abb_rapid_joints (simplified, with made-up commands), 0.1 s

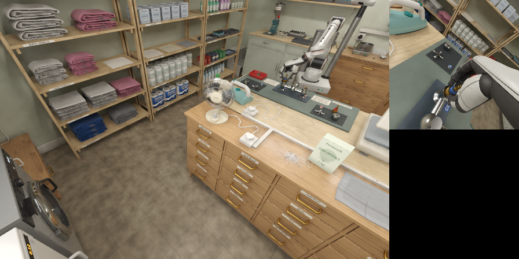R joints 16 7 106 -63 82 79, 512 -269 985, 2 0 -100, -23 -97 0, 24, tips 21 44 176, 34 89 178, 9 89 178, -14 60 79, -31 60 72. Torso joints 436. Base. Camera 2167 -426 1662, -69 -29 -66, -40 91 2
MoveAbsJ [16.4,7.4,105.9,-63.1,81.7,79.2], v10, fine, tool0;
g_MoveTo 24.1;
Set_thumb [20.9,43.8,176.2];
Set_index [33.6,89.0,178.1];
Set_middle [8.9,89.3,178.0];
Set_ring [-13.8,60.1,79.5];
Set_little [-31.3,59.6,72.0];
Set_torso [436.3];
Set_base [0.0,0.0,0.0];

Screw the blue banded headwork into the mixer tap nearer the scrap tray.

MoveAbsJ [16.3,16.9,93.7,-66.5,103.5,87.4], v500, fine, tool0;
g_MoveTo 9.3;
Set_thumb [23.9,64.4,170.2];
Set_index [31.8,78.6,174.9];
Set_middle [8.5,77.9,173.9];
Set_ring [-14.0,60.3,79.3];
Set_little [-30.3,58.9,72.5];
Set_base [0.0,-0.1,0.0];
